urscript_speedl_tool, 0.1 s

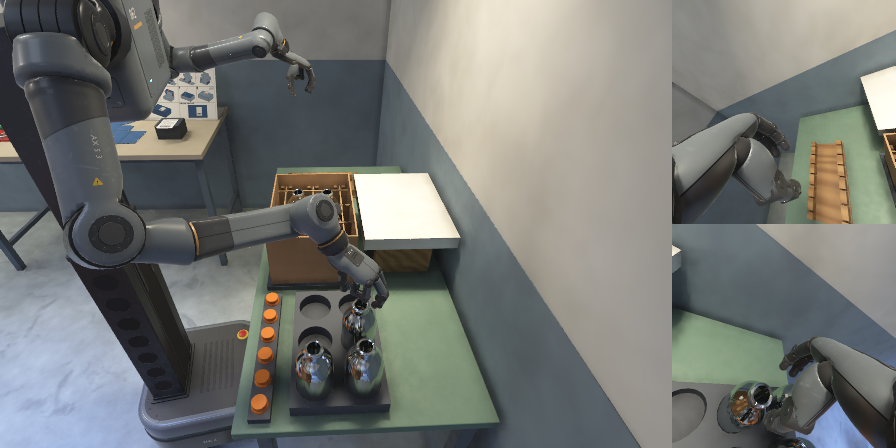R 62 604 532, 0 100 0, 89 0 -46, 62, tips 17 8 123, 27 86 124, 6 86 124, -13 40 67. L -117 379 1253, 1 100 0, -79 1 -61, 44, tips 17 -16 124, 26 -77 124, 6 -77 125, -13 -40 66. Base. Camera 832, 1 61 79, 100 -1 0

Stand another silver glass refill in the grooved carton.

speedl(in_tool([0.032, -0.004, 0.090, 0.00, 0.00, 0.00]), a=5) # right
rq_move(123) # right
set_thumb([0.000, 0.000, 0.000]) # right
set_index([0.000, 0.000, 0.000]) # right
set_middle([0.000, 0.000, 0.000]) # right
set_ring([0.000, 0.000, 0.000]) # right
speedl(in_tool([0.000, 0.000, 0.000, 0.00, 0.00, 0.00]), a=5) # left
rq_move(136) # left
set_thumb([0.000, 0.000, 0.000]) # left
set_index([0.000, 0.000, 0.000]) # left
set_middle([0.000, 0.000, 0.000]) # left
set_ring([0.000, 0.000, 0.000]) # left
set_base([0.000, 0.000, 0.00])
